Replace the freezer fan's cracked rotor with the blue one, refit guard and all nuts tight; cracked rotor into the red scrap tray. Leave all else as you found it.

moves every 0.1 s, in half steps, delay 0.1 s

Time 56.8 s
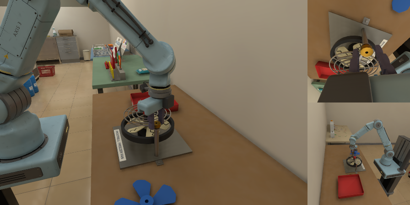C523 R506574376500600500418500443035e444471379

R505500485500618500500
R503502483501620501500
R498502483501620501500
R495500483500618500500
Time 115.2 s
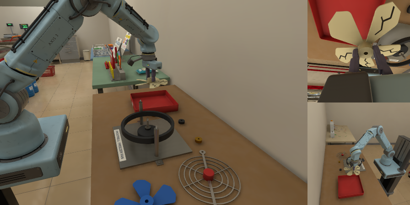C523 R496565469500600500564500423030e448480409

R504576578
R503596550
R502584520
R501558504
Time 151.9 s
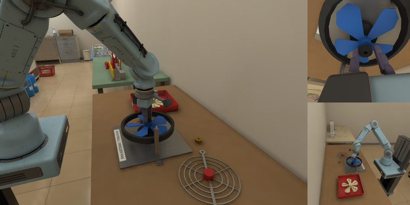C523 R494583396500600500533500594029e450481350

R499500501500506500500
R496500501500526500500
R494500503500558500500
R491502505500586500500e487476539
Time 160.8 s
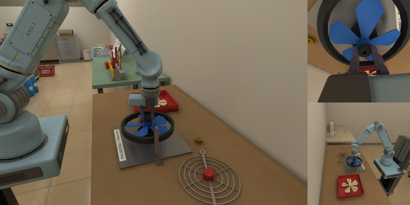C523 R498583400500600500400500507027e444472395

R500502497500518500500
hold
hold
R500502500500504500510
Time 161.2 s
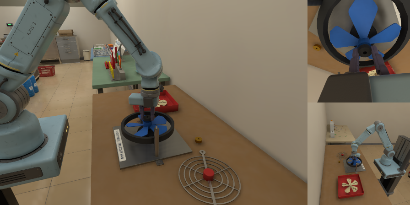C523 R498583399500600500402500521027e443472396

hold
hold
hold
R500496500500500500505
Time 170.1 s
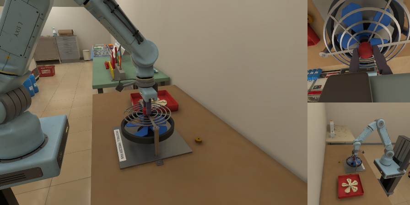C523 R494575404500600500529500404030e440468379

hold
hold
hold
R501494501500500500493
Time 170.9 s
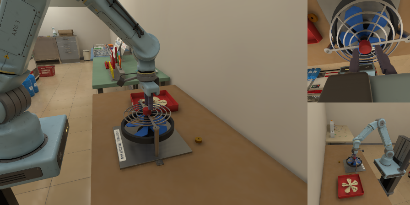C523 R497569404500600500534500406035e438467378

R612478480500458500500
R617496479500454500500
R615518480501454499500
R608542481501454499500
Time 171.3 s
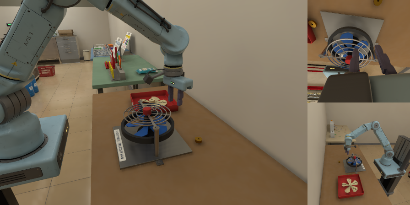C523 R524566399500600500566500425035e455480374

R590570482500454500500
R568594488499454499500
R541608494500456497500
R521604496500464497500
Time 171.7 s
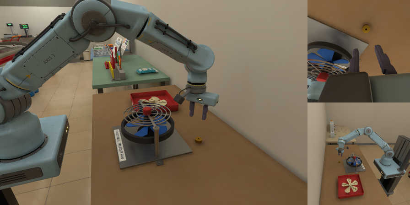C523 R539585396499600500587500451035e470499372

R507580499501478499500
R501552501e516530491
R500524500e507516493
R500508500499500499500e501504499
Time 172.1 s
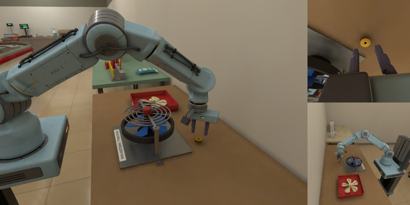C523 R540597396500600501592500460035e474506370

hold
hold
hold
R500512500
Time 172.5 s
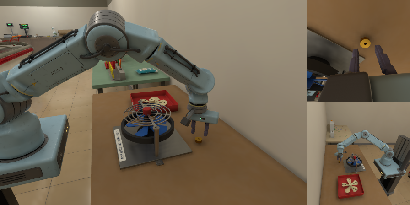C523 R540597396500600500592500460035e474506371

R500526500
R501534501
R501532501
R501524499
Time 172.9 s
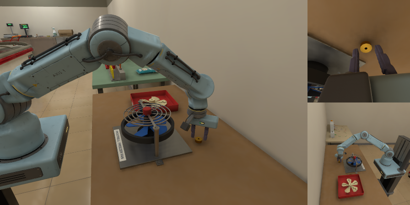C523 R540603396500600500592500460035e475509371

R501514499500500500481
R504506499
R504502499
hold
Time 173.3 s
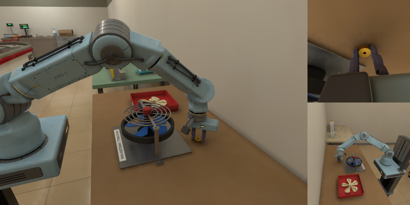C523 R541606396500600500592500460025e476511371

R501500499
hold
hold
hold
R500478500
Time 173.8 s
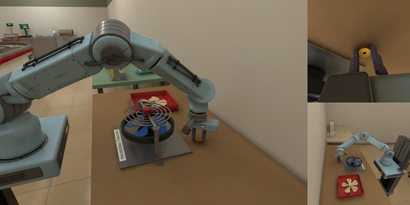C523 R541606395500600500592500460025e476511371

R500452500
R500418500
R496394498
R485380492
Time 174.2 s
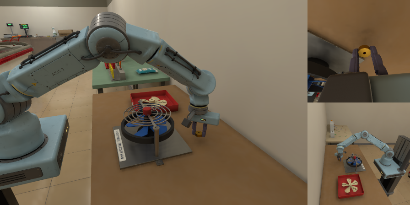C523 R541596395500600500592500460025e473506371

R469384485
R444398473501502501500
R423420462
R405450451e419420460
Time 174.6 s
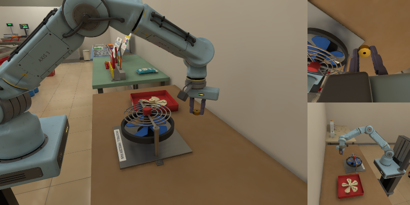C523 R532569391500600500591500459025e458484367

R393478447499500501500e416428460
R392496445e416438466
R397504448
R422512461
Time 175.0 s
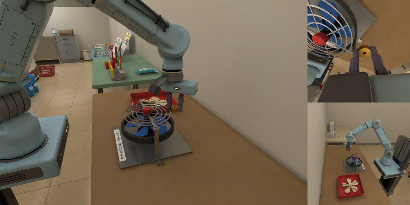C523 R510564380500600500591500459025e440470360

R451516474
R476512489
R492506497
hold
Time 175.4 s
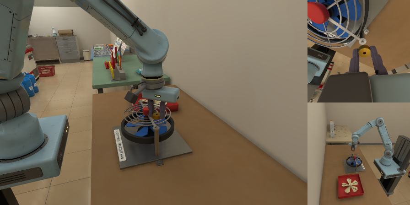C523 R500567375500600500591500459025e436468358

hold
hold
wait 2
R501512499
R503524500
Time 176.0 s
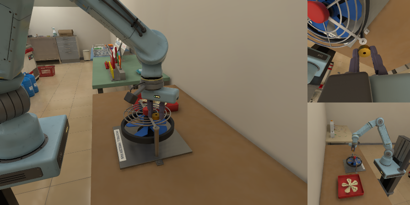C523 R500567375500600500591500459025e437468358

R501526501
R499520501
R499514499
R500510500
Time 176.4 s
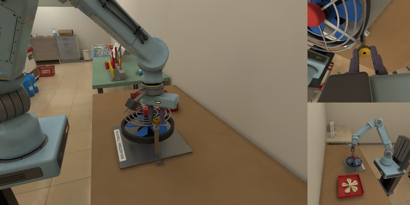C523 R500572375500600500591500459025e439470358

R500508500
R500506500
R500504500
R500504500
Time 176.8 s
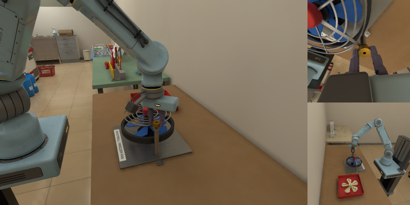C523 R500574375500600500591500459025e440471358

hold
hold
R503502503500540500500
R507502507500580500500
R510502507500600500500
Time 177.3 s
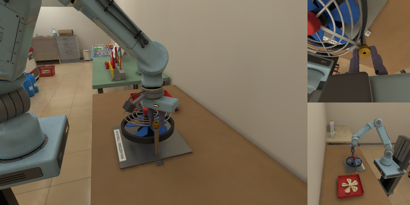C523 R500574376500600500581500442025e440470359

R511502506500608500500
R513502505500614500500
R513502502500620500500e509502530
R513502499500620500500
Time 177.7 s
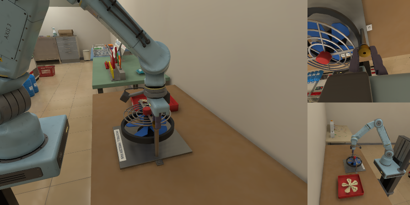C523 R503574377500600500502500400025e441470368

R513502496501620501500
R512502495501620501500
R509502492500618500500
R507504490500618500500
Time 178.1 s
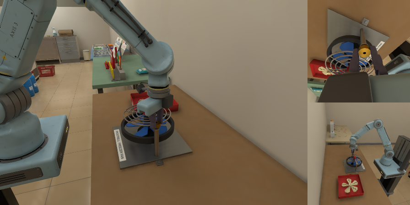C523 R505574376500600500430500429025e443470374

R506504489501618501500
R503504489501618501500
R500504489500618500500
R498504489500618500500
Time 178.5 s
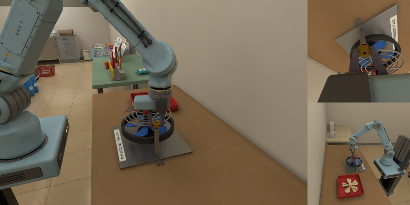C523 R506574373500600500400500509025e444471381

R495504488500618500500e503502527
R492504491500618500500
R492504494500616500500
R492502497500608500500
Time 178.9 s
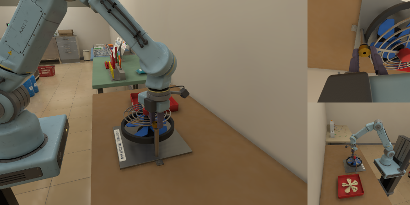C523 R504574371500600500445500583025e444471388

R493502498501590499510
R496502501501554499500
R499502501501520501500
hold
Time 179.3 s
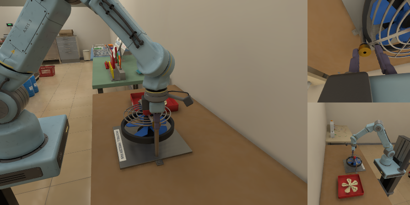C523 R503574370501600500496500600035e444472395

hold
hold
R504500499500458500500
R511502498500414500500
R516500499500392500500
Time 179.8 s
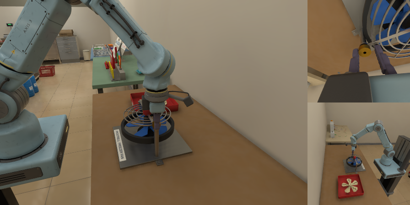C523 R504574370500600500476500597035e444472392

R515500505500386500500
R512500513501382499500e500498459
R509500516501382499500e497498459
R505498517499382499500e497496465
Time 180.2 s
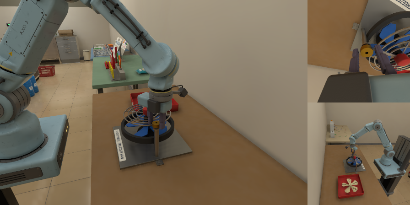C523 R507574372500600500410500544035e445471383

R502500517499382499500
R497502517500382500500
R492502515500384500500
R490500515500384500500
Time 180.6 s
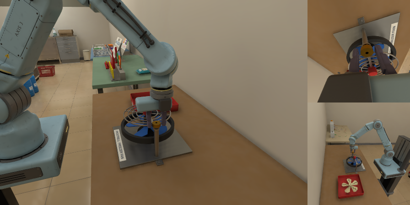C523 R507574375500600500409500458035e444471377

R487498512500382500500
R486500508500384500500
R483500505499382499500
R483500502499382499500
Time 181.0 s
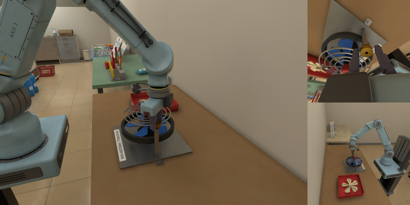C523 R504574378500600500476500403035e442470370

R482500498500384500500
R485500492500384500500e492502456
R488500490500386500500
R489500488500388500500
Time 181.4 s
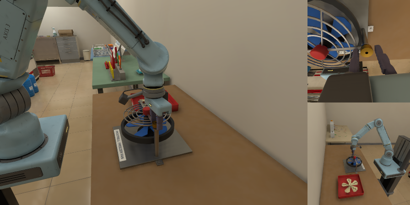C523 R501574377500600500551500414035e440470364

R491500487500390500500
R493500484500390500500
R496500484500392500500
R499500484500392500500
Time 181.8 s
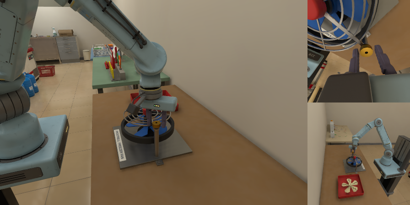C523 R499574374500600500598500481035e439471356

R503500483500392500500
R509502486501398499500e504520455
R512500492501404499500e507522458
R510500496500428500481e508518473
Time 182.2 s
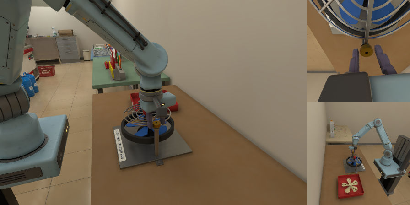C523 R500574371500600500582500558035e439474347

R507500502500462500500
R503500503500492500500
R501500501500506500500
R499500501500526500500
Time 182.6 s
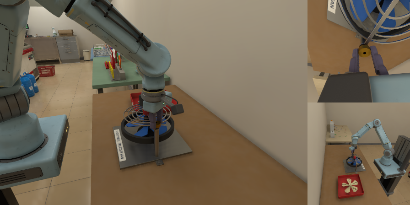C523 R501574371500600500559500581025e440476343

R496500504500556500500
R496500507500584500500
R495500510500598500500
R497500511500606500500
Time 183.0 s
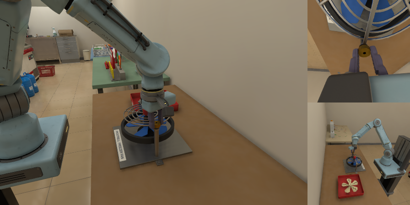C523 R500574372500600500589500545025e440473349

R500500511500608500500
R502500511501608501500
R504500510501610501500e503494533
R507500510500612500500e503494533
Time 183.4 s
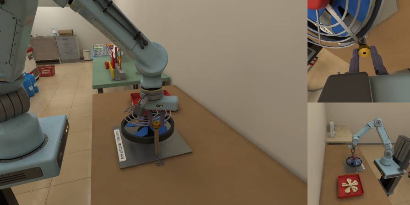C523 R500574374500600500597500477025e440471356

R508500509500612500500
R510500507501614501500
R513500505501616501500
R513500502501616501500
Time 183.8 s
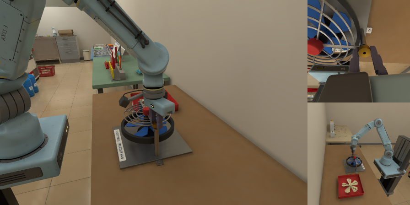C523 R501574376500600500547500412025e441470364

R513500499501618501500
R513500496501618501500
R512500495501620501500
R510502493500618500500
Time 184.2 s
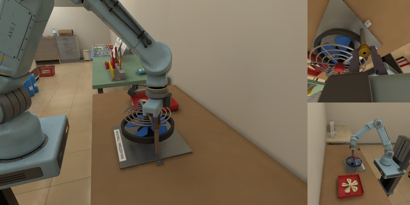C523 R504574376500600500460500408025e442470372

R507502490500616500500e506504524
R506502489501618501500
R502502487501618501500
R502502487500618500500
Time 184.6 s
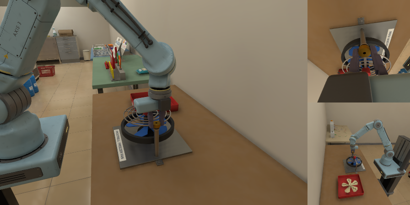C523 R506574374500600500401500484025e444471380

R498502489500618500500
R495502488500616500500
R493502490501618501500
R490502493501616501500
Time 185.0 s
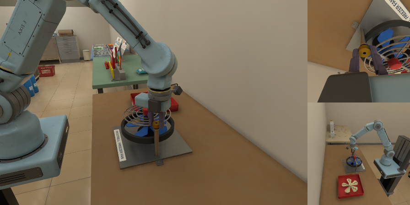C523 R505574372500600500419500558025e444471386

R490502495500608500500e499502528
R492502497500596500510e499502525
R494502500501558501500e501504518
R499502501500522500500
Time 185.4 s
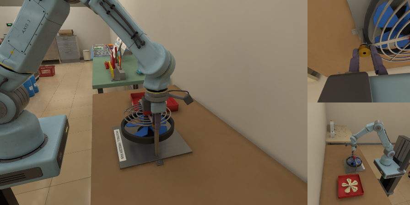C523 R503574370500600500486500599025e444472393

hold
R499500501
hold
hold
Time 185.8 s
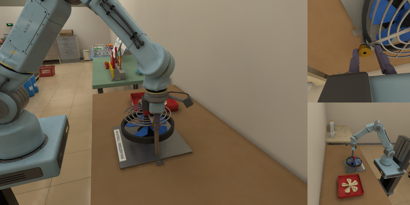C523 R503574370500600499497501600035e444472394

R506500497501460501500
R510500496500420500500
R514500498501398499500
R515498508500386500500
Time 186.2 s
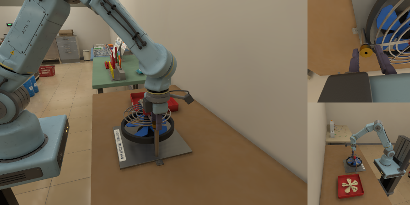C523 R505575370500600500449500586035e445472389

R514500512500384500500
R509500516500382500500
R505500514500380500500
R502500517500384500500e497496465
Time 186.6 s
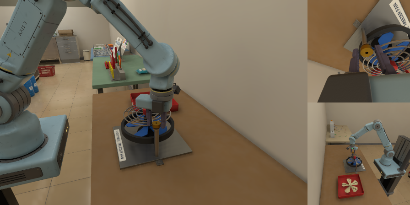C523 R507575373500600500401500514035e445471382

R498500518500384500500
R494500517501382499500
R490500515501380499500
R488500511499382499500
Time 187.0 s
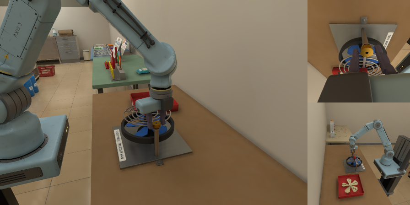C523 R506575376500600500427500432035e444471375

R486500508499382499500
R483500505500384500500
R482498501500384500500
R483500499500384500500e490500460
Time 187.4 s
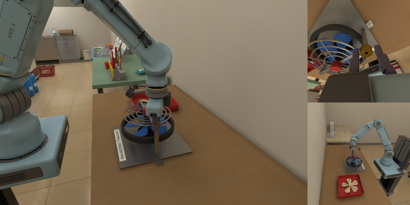C523 R503574378500600500507500400035e442470368

R485500495500384500500e492502456
R486500491500386500500
R488500490500388500500
R491500487500390500500
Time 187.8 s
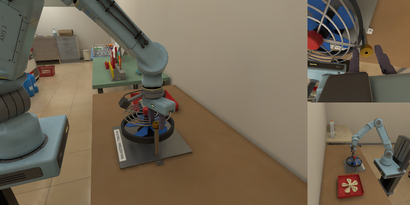C523 R500574376500600500581500441035e440470360

R495500483501392499500
R496500484501394499500
R499502484500392500500
R502500485500392500500
